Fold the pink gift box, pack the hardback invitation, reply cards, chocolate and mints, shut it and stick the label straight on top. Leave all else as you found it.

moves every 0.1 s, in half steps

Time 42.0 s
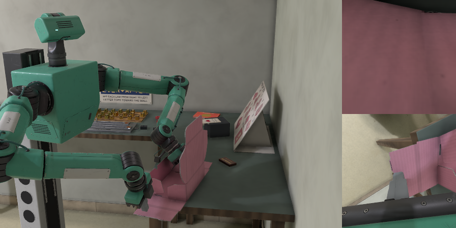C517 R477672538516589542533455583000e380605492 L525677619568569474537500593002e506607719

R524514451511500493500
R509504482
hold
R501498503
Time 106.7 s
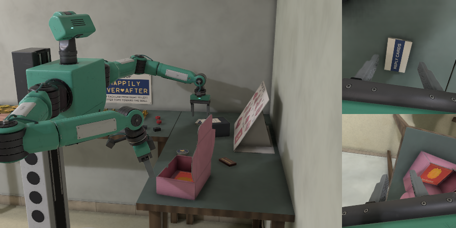C517 R480645555528595515476492597044e387592495 L541669795500600500405500532080e450593808

hold
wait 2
L499496497
hold
hold
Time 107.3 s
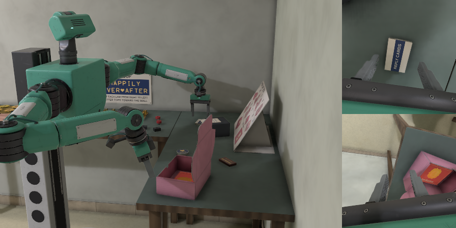C517 R480645555528595515476492597044e387592495 L541669794500600500405500532080e450593808

hold
L503516503500502500497
L506534508
L504544506
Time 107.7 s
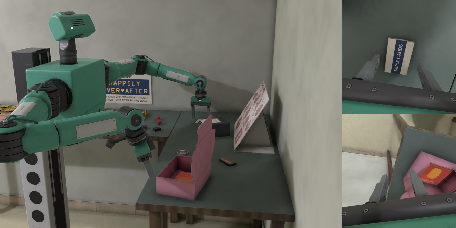C517 R480645555528595515476492597044e387592495 L542674796500600500406500533077e452594807

L501538503
L498522499
hold
L498498499
L498498499500500500495
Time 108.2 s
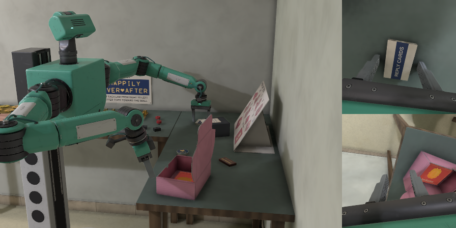C517 R480645555528595515476492597044e387592495 L542678796500600500406500533077e453595806

hold
L498498499500500500495
hold
L498496499500500500495
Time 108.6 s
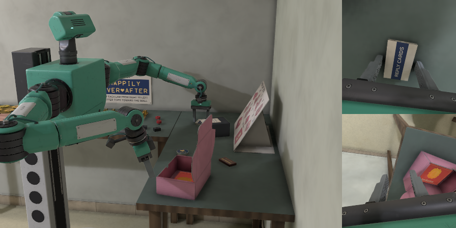C517 R480645555528595515476492597044e387592495 L542678796500600500406500533067e453595806

hold
L498498499501500498495
hold
L497498501500500500495
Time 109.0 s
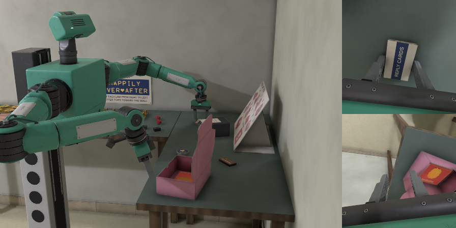C517 R480645555528595515476492597044e387592495 L542678796500600500406500533057e453595806

hold
L498496499500500500495
hold
hold
L498498499
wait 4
L498494499
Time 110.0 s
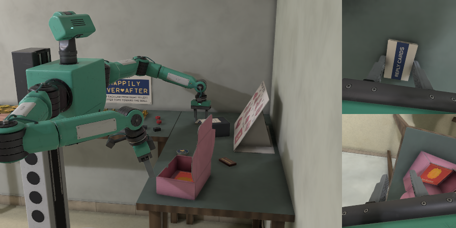C517 R480645555528595515476492597044e387592495 L542678796500600500406500533053e453595806

L498478499
L498458499
L498434499
L498418499
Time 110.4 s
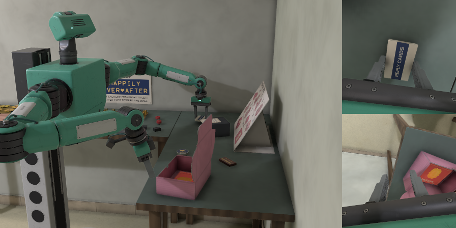C517 R480645555528595515476492597044e387592495 L542671796500600500406500533053e451594807

L498410499
L498416499
L498446499
hold
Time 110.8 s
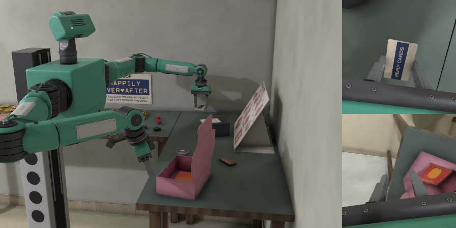C517 R480645555528595515476492597044e387592495 L542655796500600500406500533053e449592808

L498496499
hold
L497498490500502500500
L491498454500510500500
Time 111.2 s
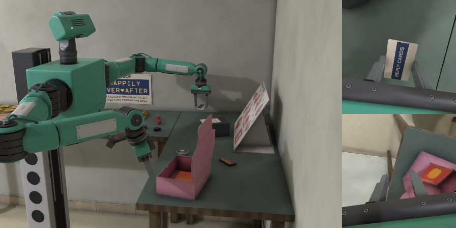C517 R480645555528595515476492597044e388592495 L542655795500600500406500533053e449592808

L486498414500518500500
L481498392500524500500
L480498389500524500500
L479500391500524500500
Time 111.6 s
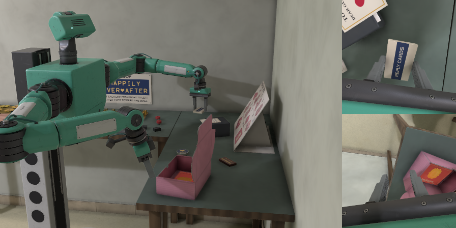C517 R480645555528595515476492597044e387592495 L539655776500600500412500547053e451592807

L479500391500526500500
L479498391498526499500
L480498389497524501500e541498480
R498498499 L480498389499524502500e547496476
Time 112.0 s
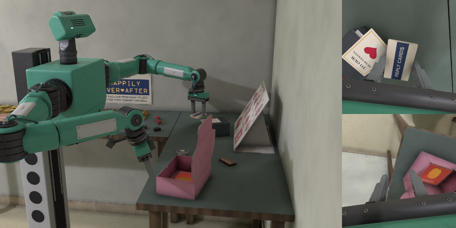C517 R480645555528595515476492597044e388592495 L535656753500600500422500562053e457593804

L481498392500524500500
L481500392500524500500
L481500392500524500500
L481498392498526499500
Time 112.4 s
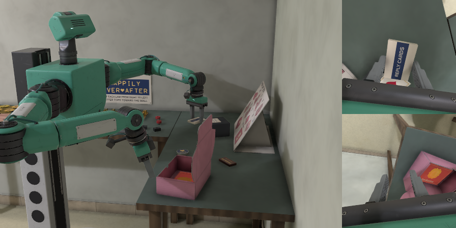C517 R480645555528595515476492597044e388592495 L531656730500600501434500575053e467593798

L480498393498524499500
L478500393500524500500e563498448
L480500393500524500500
L481498392500526500500
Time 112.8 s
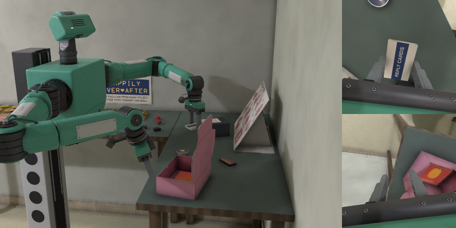C517 R480645555528595515476492597044e387592495 L528656708500600500448500585053e479593788

L480500393498524499500
L480498393498524499500
L480498393500524500500e559502423
L480498393500524500500e558500414
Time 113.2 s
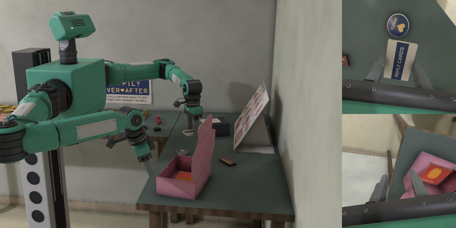C517 R480645555528595515476492597044e387592495 L524656686500600500464500593053e492594773

L483500392500524500500e554498413
L483500392498526499500
L480500393498526499500
L480498393498524499500
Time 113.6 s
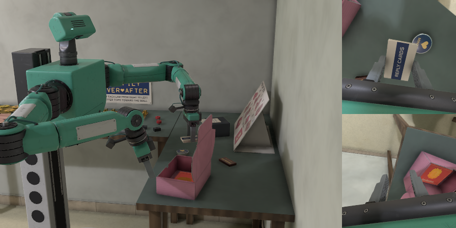C517 R480645555528595515476492597044e387593495 L521656663500600500481500598053e502594754

L480500393500524500500
L482498394500524500500
L482498394498524499500
L482500394498524499500
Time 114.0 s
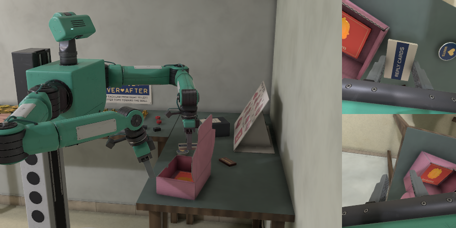C517 R480645554528595515476492597044e387593495 L517657643500600501496499600053e508595733

L482500394498526499500
L482498394498524499500
L481498396498524499500
L481500396501524498500
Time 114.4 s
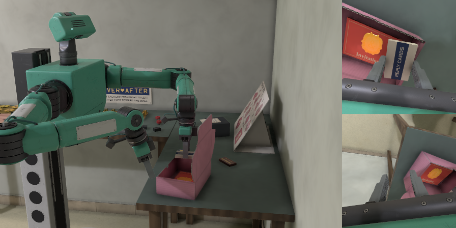C517 R480645554528595515476492597044e387593495 L513657618499600500516500599053e509596711

L482500394501526498500
L482498394499524497500
L482498400498522499500
L488498438498514499500
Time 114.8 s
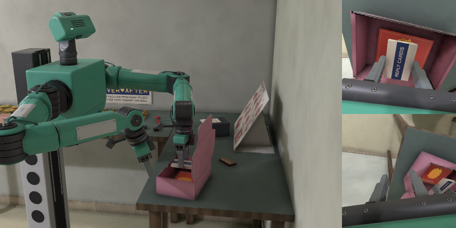C517 R480645554528595515476492597044e387593495 L509657595500600501533499594053e506597689

hold
hold
hold
hold
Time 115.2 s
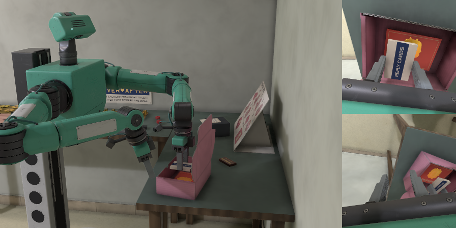C517 R480645555528595515476492597044e388593495 L509657593500600500535500594053e505597686

hold
hold
L499500504
hold
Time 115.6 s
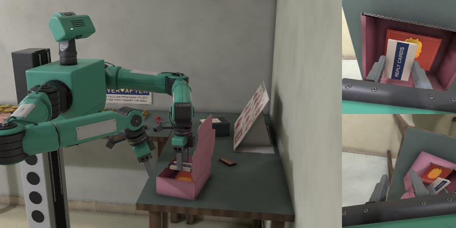C517 R480645554528595515476492597044e387593495 L509657593500600500535500594053e505597686

hold
hold
L498524499
L499552497
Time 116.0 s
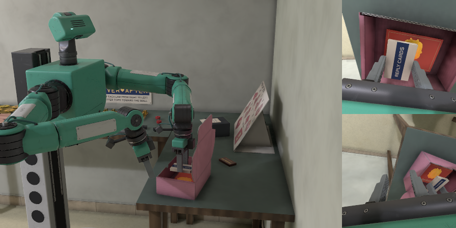C517 R480645555528595515476492597044e388593495 L509661592500600500535500594053e505598686

L499566497
L500560500
L499550502
L499536504
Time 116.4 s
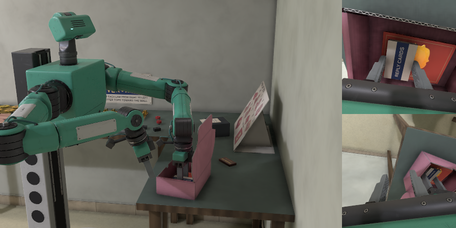C517 R480645554528595515476492597044e388593495 L509673592500600500535500594053e504604685

L497520503
L499504502500500500513
L499498502
hold
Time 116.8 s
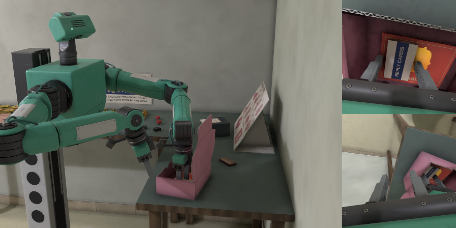C517 R480645554528595515476492597044e388593495 L509675592500600500535500594066e503606685

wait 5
L499496504
hold
hold
hold
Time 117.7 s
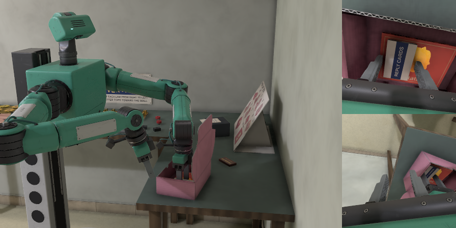C517 R480645555528595515476492597044e388593495 L509675592500600500535500594066e504606685

R498498499509532505500 L497472501
R499498497518558510500 L497446501
R499498497514546507500 L499422502
R499498502506518502500 L499418510500496500500
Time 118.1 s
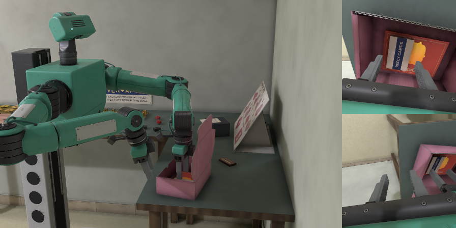C517 R480645554528595515504483598044e387593495 L509663592500600500535500594066e504601685

L509440548500474500500
L516472588500448500500
R499498504 L524492612499434502500
L523494614499432502500
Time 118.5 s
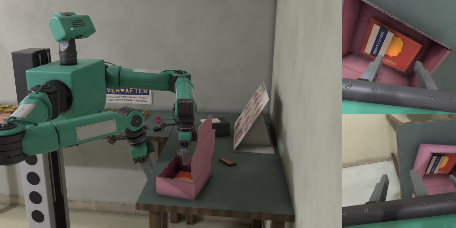C517 R480645554528595515505483598044e387593495 L513657610500600500500500600066e508597700

L522494612499430502500
L520492611502430501500
L521492609501432503500
L524494608499432502500
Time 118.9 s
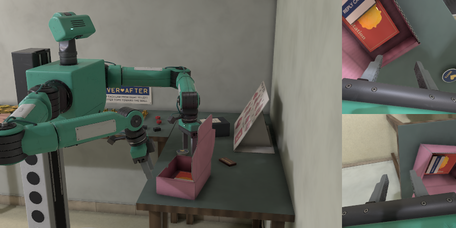C517 R480645554528595515504483598044e387593495 L518656632500600500452500588066e509596723

L529494604499432502500e488492595
L536494595502432501500
L551494590502432501500
L566498589500432500500
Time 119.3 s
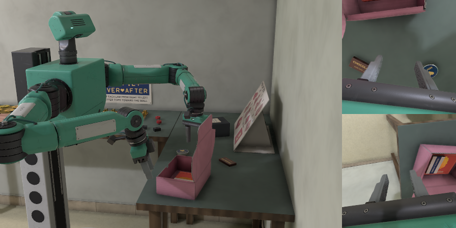C517 R480645554528595515504483598044e387592495 L527655651500600500416500555066e506595741

L582498575499432502500
L590498557499430502500
L594498529500432500500
L597498507501432498500
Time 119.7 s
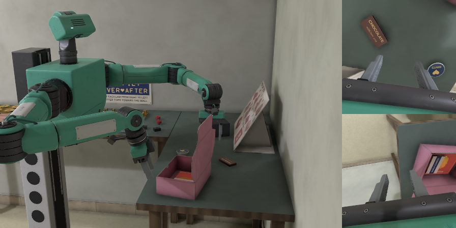C517 R480645554528595515505483598044e387592495 L546655661500600499400500508066e505595747

L595498484500432500500
L585500469500432500500
L561510447500434500500
L535526438501442498500
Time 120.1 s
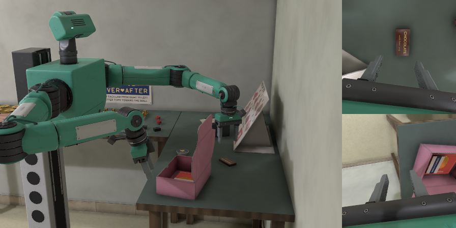C517 R480645554528595515504483598044e387592495 L562657653499600500408499460066e508596733

L513558452501464498500
L502578477501486498500
L498560495
hold
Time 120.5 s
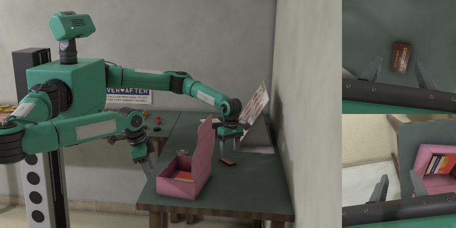C517 R480645554528595515504483598044e387592495 L563669649500600500413500450066e509603725

L497498501
hold
hold
hold
R499496504
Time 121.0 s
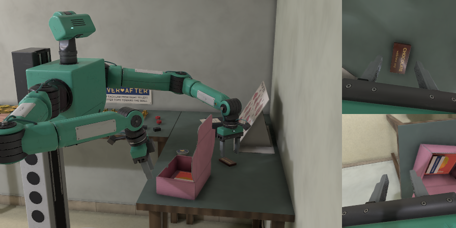C517 R480645554528595515505483598044e387592495 L563669649500600500413500451066e509603725

R500496506
hold
hold
hold
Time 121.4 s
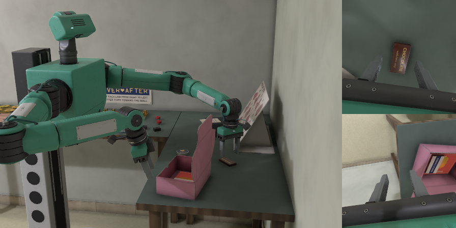C517 R480645554528595515505483598044e387592495 L563669649500600500413500451066e509603725

L488516509498498499497
L480532514
L483544513
L494538506
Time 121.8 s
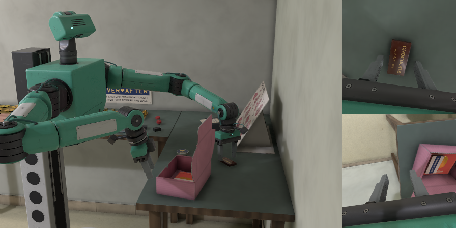C517 R480645554528595515504483598044e387592495 L560676650500600500413500450063e508605728

L497526503
L499508502
L499498502500500500500
L499498502500500500495
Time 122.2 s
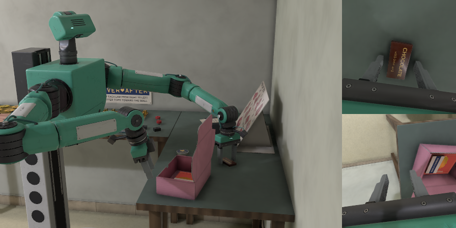C517 R480645554528595515504483598044e387592495 L560678650500600500413500450063e508607727

hold
L497498501500500500495
L497498501500500500495
hold
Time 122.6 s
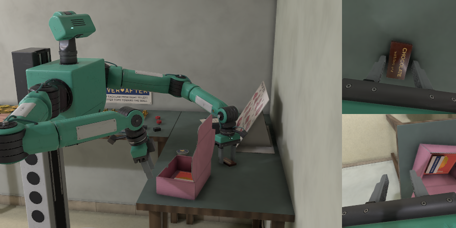C517 R480645554528595515504483598044e387592495 L560678650500600500413500450053e508607727

L499498502500500500495
hold
L499498502500500500495
hold
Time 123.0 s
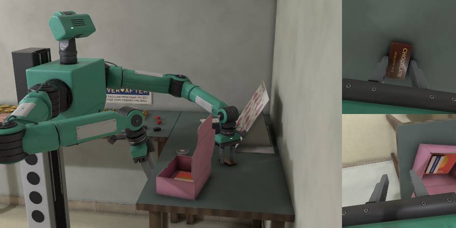C517 R480645554528595515504483598044e387592495 L560678650500600500413500450043e508607727

L497498503500500500495
hold
L497498501500500500495
L499498502
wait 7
L497494501
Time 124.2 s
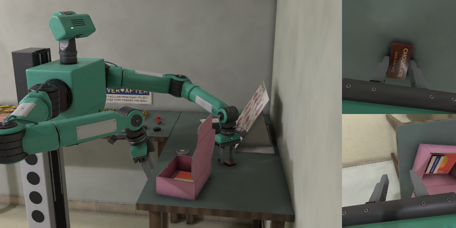C517 R480645554528595515504483598044e387592495 L560678650500600500413500450039e508607727

L497478501
L499458502
L499436504
L499420504
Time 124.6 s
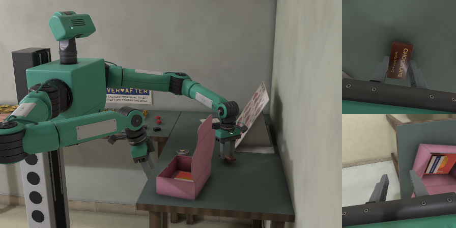C517 R480645554528595515504483598044e387592495 L560671650500600500413500450039e508603728

L497412503
L497416501
L497446501
hold
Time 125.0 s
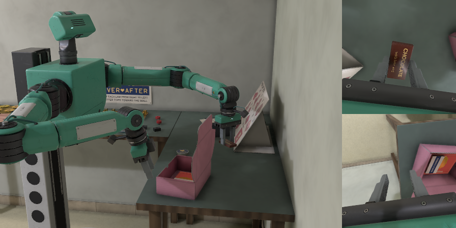C517 R480645554528595515504483598044e387592495 L560655650500600500414500450039e509596729

L499498502
Le499496496
hold
hold
